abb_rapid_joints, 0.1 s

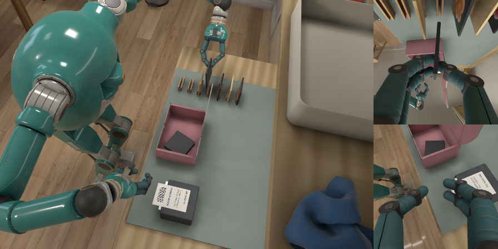R joints 1 77 44 117 120 -84 45, 374 -349 986, 23 64 -73, 94 -34 0, 24, tips 0 -21 145, 12 20 147, -12 20 147. L joints 95 88 -64 104 -46 62 25, 498 181 988, 3 -69 -72, 99 -6 11, 1, tips 0 10 145, 12 -9 146, -12 -9 147. Torso joints 406. Base. Camera 538 -650 1828, -7 53 -85, 97 23 7
T_ROB_R: MoveAbsJ [0.9,77.3,44.3,116.8,120.3,-84.4,44.6], vmax, fine, tool0;
T_ROB_R: g_MoveTo 24.1;
T_ROB_R: Set_thumb [0.0,-21.2,145.5];
T_ROB_R: Set_index [11.5,20.0,146.7];
T_ROB_R: Set_middle [-11.5,20.0,146.7];
T_ROB_L: MoveAbsJ [94.7,87.7,-63.8,104.1,-46.1,62.2,24.7], vmax, fine, tool0;
T_ROB_L: g_MoveTo 1.4;
T_ROB_L: Set_thumb [0.0,9.8,145.4];
T_ROB_L: Set_index [11.5,-8.5,146.4];
T_ROB_L: Set_middle [-11.5,-8.8,146.8];
Set_torso [405.6];
Set_base [0.0,0.0,0.0];

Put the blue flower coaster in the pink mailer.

T_ROB_R: g_MoveTo 24.3;
T_ROB_R: Set_thumb [0.0,-21.6,145.8];
T_ROB_R: Set_index [11.5,19.5,147.0];
T_ROB_R: Set_middle [-11.5,19.5,147.0];
T_ROB_L: MoveAbsJ [96.3,87.6,-62.3,116.8,-54.8,54.5,26.3], vmax, fine, tool0;
T_ROB_L: g_MoveTo 0.0;
T_ROB_L: Set_thumb [0.0,1.0,141.7];
T_ROB_L: Set_index [11.5,-0.9,143.5];
T_ROB_L: Set_middle [-11.5,-1.1,143.8];
Set_base [-0.1,-0.2,0.0];
